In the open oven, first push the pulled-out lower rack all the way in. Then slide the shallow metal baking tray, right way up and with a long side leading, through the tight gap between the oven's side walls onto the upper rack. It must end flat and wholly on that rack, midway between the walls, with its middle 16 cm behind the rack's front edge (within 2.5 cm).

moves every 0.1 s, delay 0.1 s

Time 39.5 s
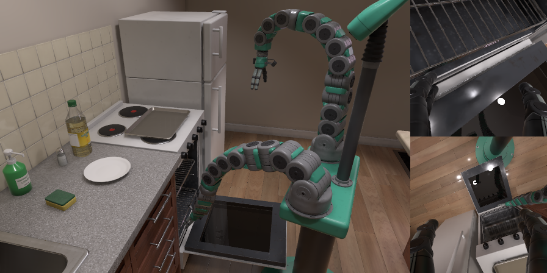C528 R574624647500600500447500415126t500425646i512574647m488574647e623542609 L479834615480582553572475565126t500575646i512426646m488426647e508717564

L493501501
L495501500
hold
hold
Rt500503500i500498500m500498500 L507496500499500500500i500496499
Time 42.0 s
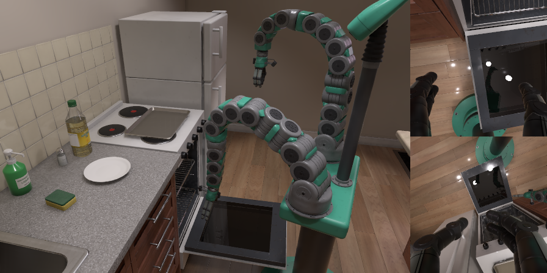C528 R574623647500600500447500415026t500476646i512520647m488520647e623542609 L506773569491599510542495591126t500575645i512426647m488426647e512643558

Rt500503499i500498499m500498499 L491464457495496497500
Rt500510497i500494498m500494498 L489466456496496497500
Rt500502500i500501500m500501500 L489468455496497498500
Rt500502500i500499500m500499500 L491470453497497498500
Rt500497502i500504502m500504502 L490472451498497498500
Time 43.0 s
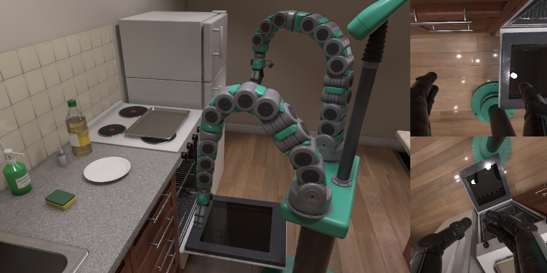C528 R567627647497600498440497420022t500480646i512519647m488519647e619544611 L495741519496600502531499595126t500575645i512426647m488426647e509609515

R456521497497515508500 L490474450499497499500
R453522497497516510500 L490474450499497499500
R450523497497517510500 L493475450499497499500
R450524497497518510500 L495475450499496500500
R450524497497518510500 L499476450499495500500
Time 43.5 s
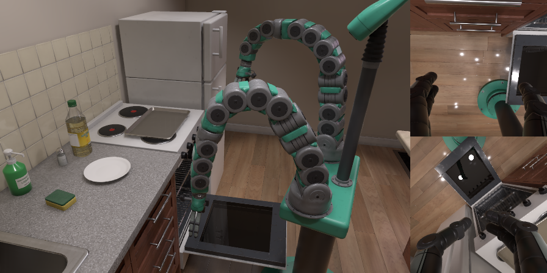C528 R543639645482598495421483441022t500480646i512519647m488519647e605551615 L491728493496600502525499597126t500575645i512426647m488426647e512598493

R450523497497517510500 L503477449499495499500
R451524496497517510500 L507478448499495499500e516482457
R450524497498518510500 L511479449500495499500e519483457
R450523497498518510500 L515481450500494500500e522484461
R450523496497517510500 L518482450499493500500e523485464
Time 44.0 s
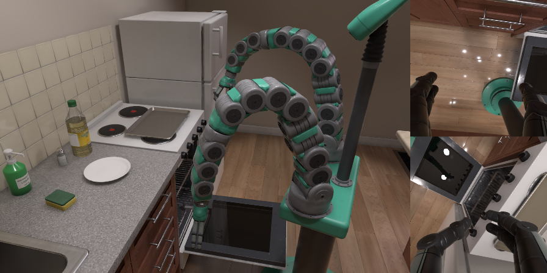C528 R519650644468595498411469465022t500480646i512519647m488519647e593558616 L495718469496600502517499599126t500575645i512426647m488426647e519590475

R450524497497517510500 L520482451499493499500
R451524497497517510500 L522483451499493499500
R451524496498518511500 L522484451500493499500
R451524496498518511500 L522483451500493499500
R453522496498516510500 L522483452499494499500
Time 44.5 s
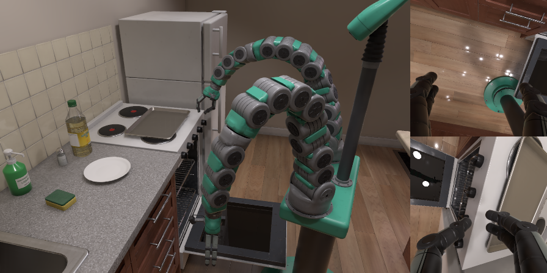C528 R493662642454589504411455495022t500480646i512519647m488519647e577569614 L506709444496600501505499600126t500575645i512426647m488426647e533583456

R457519497498515509500 L521484454499494500500
R464517498498513508500 L519486459499494500500
R471514498498510506500 L516488464500495499500
R478510498499508505500 L513491472500496499500
R484507499500506504500 L510494479
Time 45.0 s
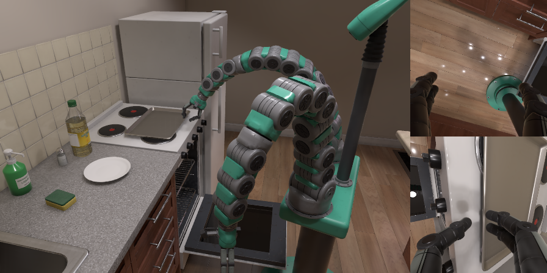C528 R474671641446584511418445516022t500480646i512519647m488519647e563581610 L516701423496600500495499600126t500575645i512426647m488426647e546578441

L506496489499498500500
R498501500 L502499496
hold
hold
R500501500
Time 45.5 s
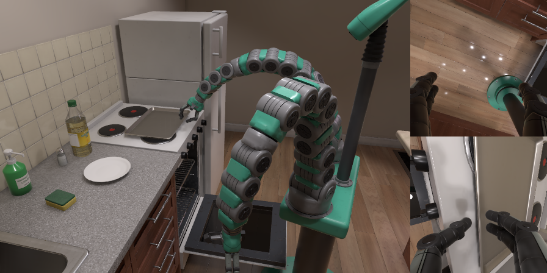C528 R471672641445582514420443519022t500480646i512519647m488519647e560584608 L518700419496600500492500600126t500575645i512426647m488426647e549577438

R498503500
R497504500
R497505501
R497504501
R496504501
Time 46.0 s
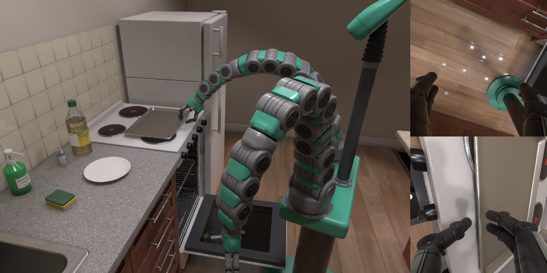C528 R470674641445582514420443519022t500480646i512519647m488519647e559586609 L518700419496600500492500600126t500575645i512426647m488426647e549577438

R496504501
R497504501
R497504501
R496504501
R496505501
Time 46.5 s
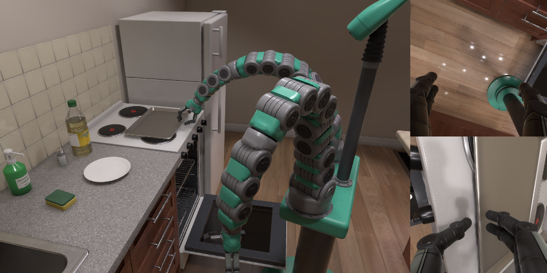C528 R468677642445582514420443519022t500480646i512519647m488519647e557587610 L518700419496600500492500600126t500575645i512426647m488426647e549577438

R497505501
R497505501
R497505501
R497505501
R497506501
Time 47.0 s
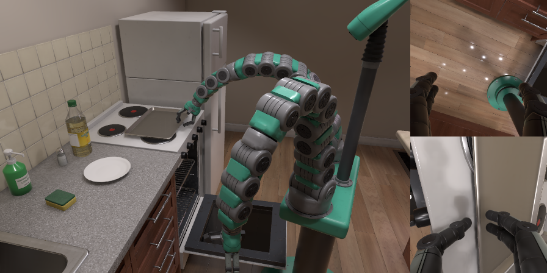C528 R467679642445582514420443519022t500480646i512519647m488519647e556589610 L518700419496600500492500600126t500575645i512426647m488426647e549577438

R497506501
R497506501
R497505501
R497506501
R498505501t500497501
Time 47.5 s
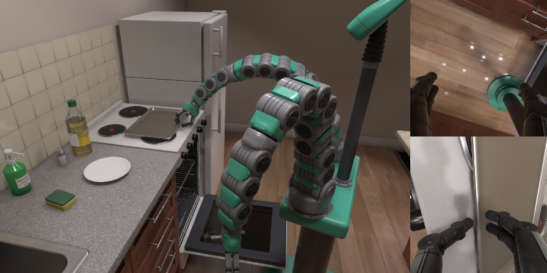C528 R465681642445582514420443519019t500483644i512519647m488519647e554591611 L518700419496600500492500600126t500575645i512426647m488426647e549577438

R501500500t500495502
Rt500493502
Rt500493502
hold
Rt500494502
hold
Rt500500501i500497500m500497500
Rt500503501i500495500m500495500
Rt500504501i500495500m500495500
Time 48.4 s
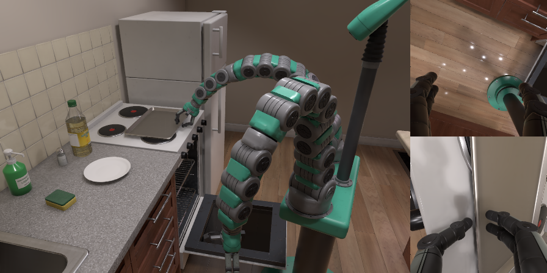C528 R465681643444582514420443519019t500482645i512518647m488518647e554591611 L518700419496600500492500600126t500575645i512426647m488426647e549577438

Rt500504500i500495500m500495500
R500501500t500505500i500495500m500495500
Rt500505500i500495500m500495500
Rt500505500i500495500m500495500
Rt500505500i500495500m500495500
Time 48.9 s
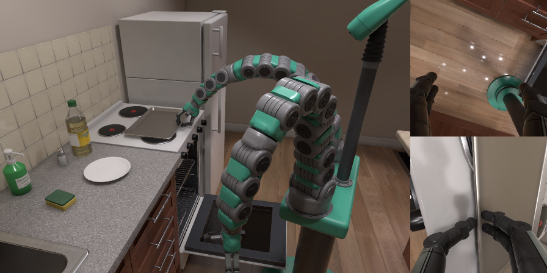C528 R465681642445582514420443519005t500489645i512511647m488511647e554592611 L518700419496600500492500600126t500575645i512426647m488426647e549577438

Rt500503500i500499500m500499500
Rt500508496i500492497m500493497
Rt500516491i500486493m500486493
Rt500521487i500481490m500481490
hold
Rm500482492
hold
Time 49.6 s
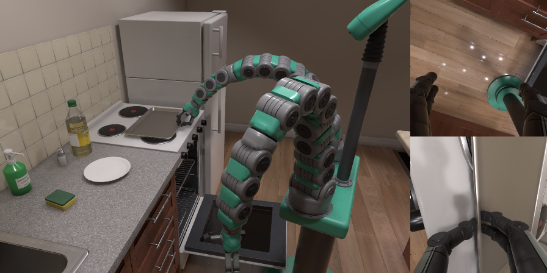C528 R465681643444582514420443519000t500493644i512508646m488508646e554592611 L518700419496600500492500600126t500575645i512426647m488426647e549577438

R500500500
hold
hold
R500500500
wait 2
R500499500
R499491500500500501500
R498481501500500502500
R496469501500500503500
R495461501501500504500
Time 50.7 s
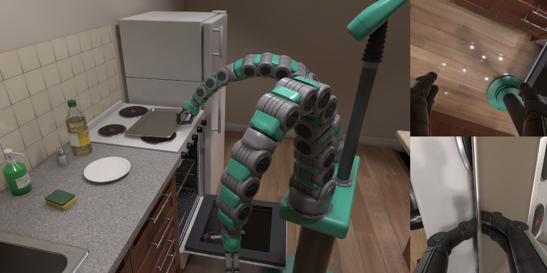C528 R464676643443581514422441519000t500494644i512508646m488508646e556588611 L518700419496600500492500600126t500575645i512426647m488426647e549577438

R494453501501500505500
R494447501501500505500
R493443502502500506500t500518490i500481490m500481490
R494444502502500507500
R504449500501500506500t500516492i500478489m500478488
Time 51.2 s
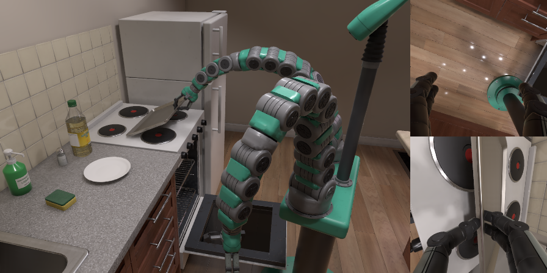C528 R461654643437576516426435518000t500495643i512511647m488510648e561580609 L518700419496600500492500600126t500575645i512426647m488426647e549577438

R515453496501500505500
R530464492t500514494i500474486m500473486
R543477490500500502500
R551490488500500500500
R553494487500500499500
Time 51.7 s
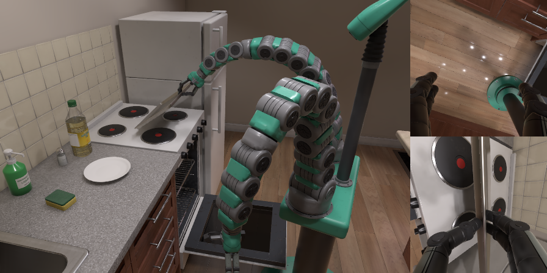C528 R475634641434573516429432518000t500496642i512513649m488513649e579564603 L518700419496600500492500600126t500575645i512426647m488426647e549577438

R553496487500500498500t500513495i500473486
R552495487
R549496488500500498500
R544496489e536489485
R538496491500500499500i500473485m500473485
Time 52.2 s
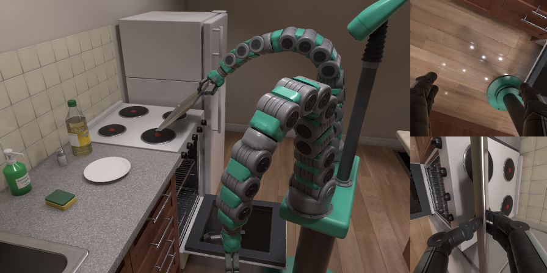C528 R499632635436575516427434518000t500496642i512513649m488513649e596556598 L518700419496600500492500600126t500575645i512426647m488426647e549577438

R532497493
R525498494500500500500
R518497496500500500500t500512496
R509498498
hold
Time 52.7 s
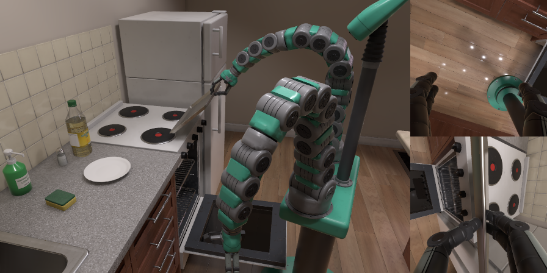C528 R514631632439577515425437518000t500496643i512513649m488513649e609553593 L518700419496600500492500600126t500575645i512426647m488426647e549577438

hold
Rt500511496m500472484
R502498499
R509496498500500501500
R518494495500500500500
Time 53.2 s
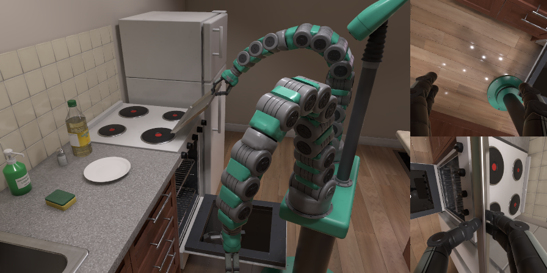C528 R515632631439578515424437518000t500495643i512513649m488513649e609552592 L518700419496600500492500600126t500575645i512426647m488426647e549577438

R528491493499500498500t500510497i500472484
R537490490499500497500
R544491489499500496500
R547498489499500495500
R539515490499500496500
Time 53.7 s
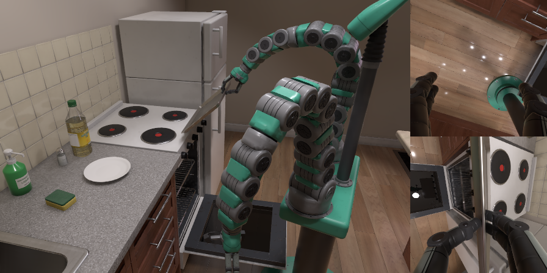C528 R532628627444582514420443520000t500495643i512512649m488512649e624549586 L518700419496600500492500600126t500575645i512426647m488426647e549577438

R527533493499500498500
R514546497
R506550498500500500500m500472483
R502552499i500474485m500474484
R500551500i500473484m500472483
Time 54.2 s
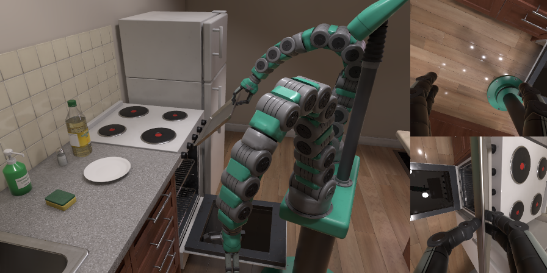C528 R542648625448585512418447520000t500495643i512512649m488512649e623555591 L518700419496600500492500600126t500575645i512426647m488426647e549577438

R498552501
R494551501
R488549502t500511496m500474484
R484548504
R480547505
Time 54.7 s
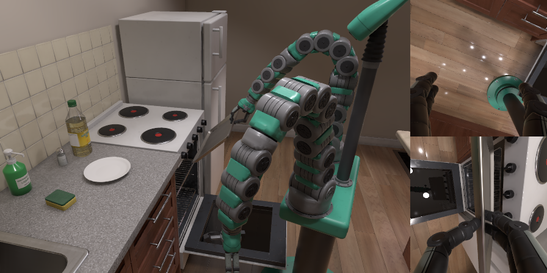C528 R538675626449585512417447520000t500495643i512512649m488512648e608567606 L518700419496600500492500600126t500575645i512426647m488426647e549577438

R478545506
R478541506i500473483m500473483
R481538505
R483531505
R487527504
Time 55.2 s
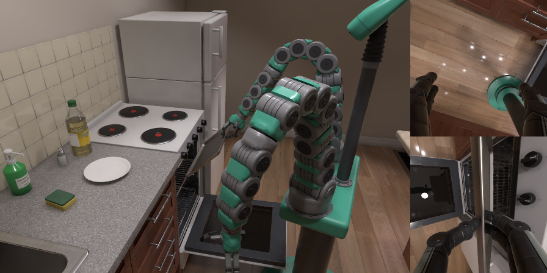C528 R528696628449585512417448520000t500495643i512512648m488511648e593580617 L518700419496600499492500600126t500575645i512426647m488426647e549577438

R490519503
R493514502e493517515
R497506501
Ri500474484
R500499500
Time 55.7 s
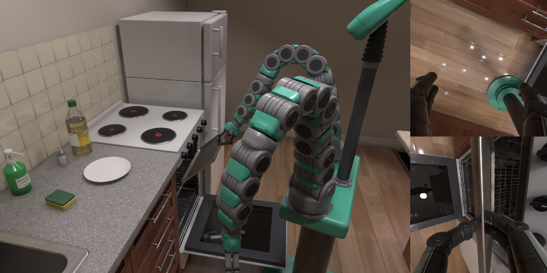C528 R523706629449585512418447520000t500495643i512511648m488511648e585589623 L518700419496600500492500600126t500575645i512426647m488426647e549577438

R500499500501500503500
hold
hold
R497507500501501505500
R494517501502500508500
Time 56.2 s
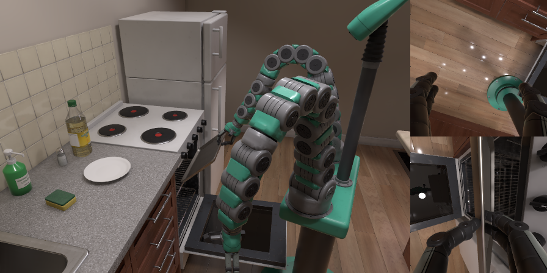C528 R523706630448584513418446520000t500495643i512511648m488511648e585591625 L518700419496600500492500600126t500575645i512426647m488426647e549577438

R491529502503500510500
R488536503503500511500
R486539504503500513500
R485540504504500514500
R482537505504500514500
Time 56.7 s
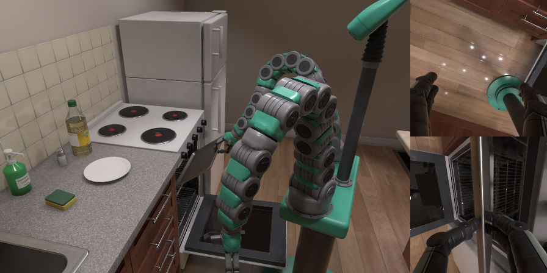C528 R517724631435575516428434518000t500495643i512511648m488511648e583620643 L518700419496600500492500600126t500575645i512426647m488426647e549577438

R478534505503500512500
R474528507502500510500
R471521507502500508500
R469517508502500506500e485527498
R468515508502500505500e484523494
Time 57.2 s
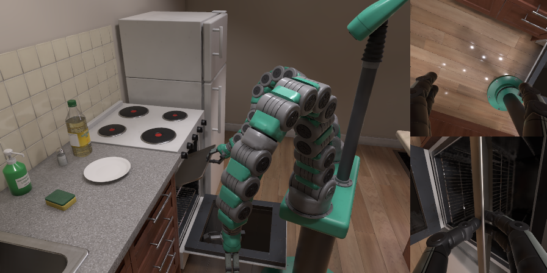C528 R503739634426565518437424516000t500495643i512512648m488511648e576641646 L518700419496600499492500600126t500575645i512426647m488426647e549577439

R471516508e484521492
R475517506e484519490
R479518506e484517489
R481520505e480516487
R482522504500500501500e476514484
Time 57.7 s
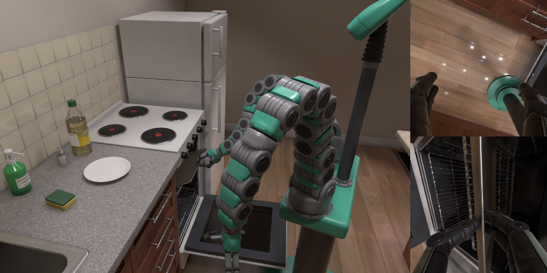C528 R490747638425563519439422515000t500495643i512511648m488511648e568648642 L518700419496600499492500600126t500575645i512426647m488426647e549577439

R482522503500500500500e476514483
R482522504e479516483
R483524504500501499500e480518482
R483523505t500514495i500475485m500476485e479518481
R484523504500500499500e479518481
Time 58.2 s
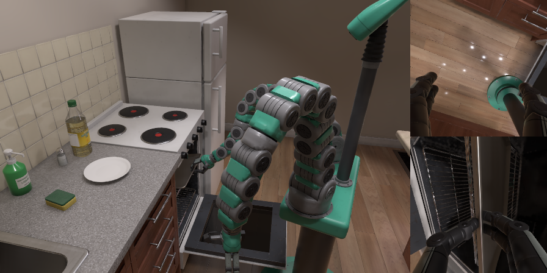C528 R480761640426565518437424516000t500493644i512509647m488508646e554658632 L518700419496600499492500600126t500575645i512426647m488426647e549577439

R484521504
R486517502500500500500
R490513502
R494508501
R497503500
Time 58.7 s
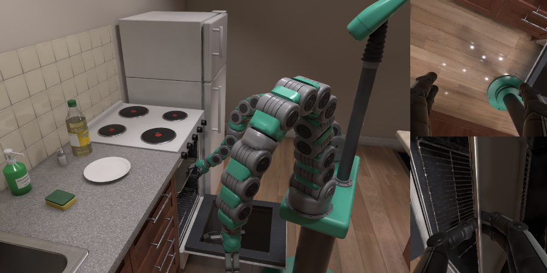C528 R473770642427566518436425516000t500493645i512507646m488507646e547665627 L518700419496600499492500600126t500575645i512426647m488426647e549577439

R499501500500500500500
hold
hold
R500499500500500502500
hold
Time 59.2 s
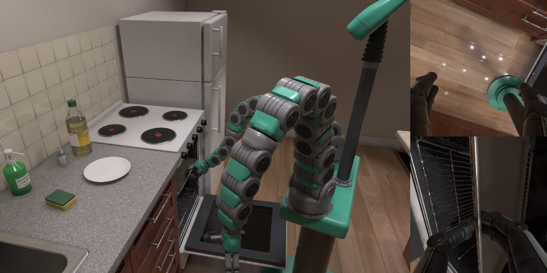C528 R473770642427566518436425516000t500493645i512508646m488507646e546665626 L518700419496600500492500600126t500575645i512426647m488426647e549577438

hold
R500499500501500500500
R500500500500500499500t500513494i500481489m500481489
Rt500506498i500491496m500492496
Rt500499500i500501500m500501500
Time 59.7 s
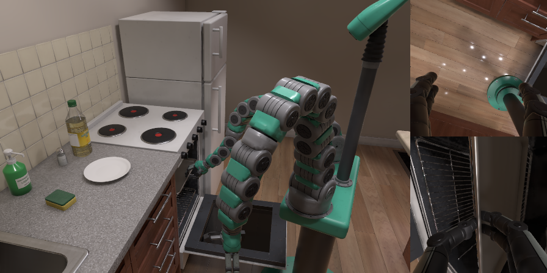C528 R473770642427566517436425516000t500493644i512508646m488508646e546665627 L518700419496600500492500600126t500575645i512426647m488426647e549577438

Ri500501500m500501500
Rt500498500i500501499m500501499
Rt500497500i500501499m500501499
Rt500495500i500504499m500504499
Rt500488501i500511500m500511500
Rt500482500i500516500m500516500
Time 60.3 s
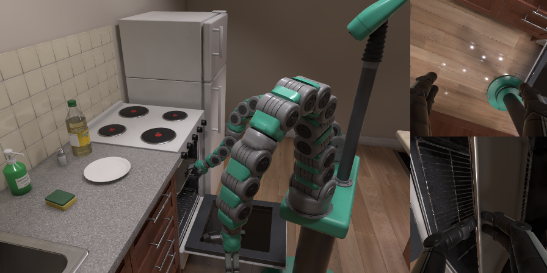C528 R473770642427566517436425516010t500486645i512513646m488513646e546665627 L518700419496600500492500600126t500575645i512426647m488426647e549577438

Rt500486501i500513501m500513501
Rt500492500
Rt500498500i500503500
hold
R501501500500500499500
R502501500500500498500
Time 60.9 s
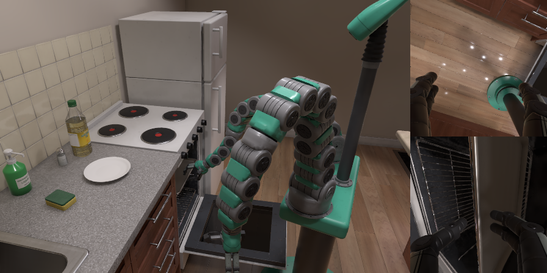C528 R473770642427566517436425516036t500473645i512526647m488526647e546665627 L518700419496600500492500600126t500575645i512426647m488426647e549577438

hold
R502500500
R502499501
R503499502
R503497503
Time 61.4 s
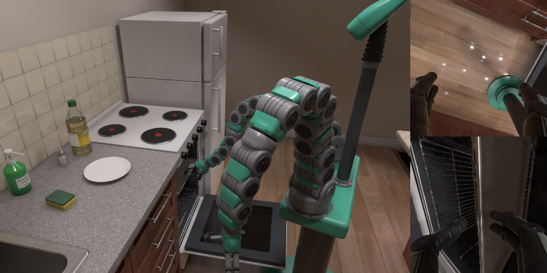C528 R474771642428567518435426516036t500473645i512526646m488526647e547665627 L518700419496600500492500600126t500575645i512426647m488426647e549577438

R503495503
R502492503
R501490503
R499490504
R497490504
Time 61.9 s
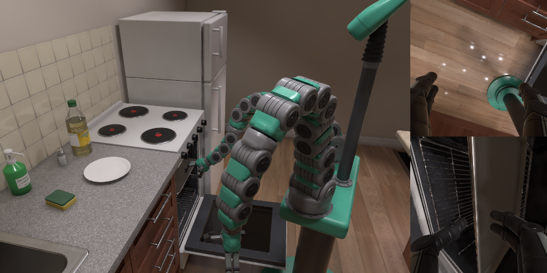C528 R475766644428567518435426516036t500473645i512526646m488526647e549661630 L518700419496600500492500600126t500575645i512426647m488426647e549577438

R495493504
R492496503
R489498503
R486499504
R484500505
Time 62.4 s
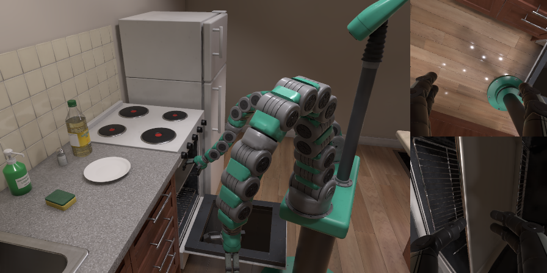C528 R471764646428567517435426516037t500472645i512526646m488526647e547660629 L518700419496600499492500600126t500575645i512426647m488426647e549577439

R483500505
R482499505t500501500
R483499504t500502500
R486500503
R491500502
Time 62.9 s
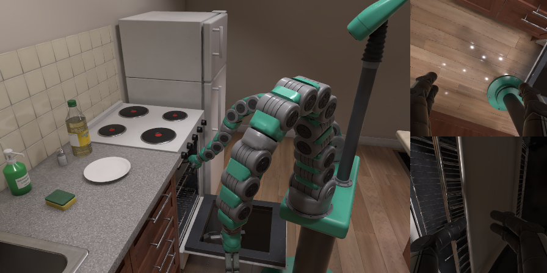C528 R463764647428567517435426516037t500472645i512526646m488526647e541661627 L518700419496600499492500600126t500575645i512426647m488426647e549577439

R495500502
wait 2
Rt500502500
hold
R506499499
R515497497
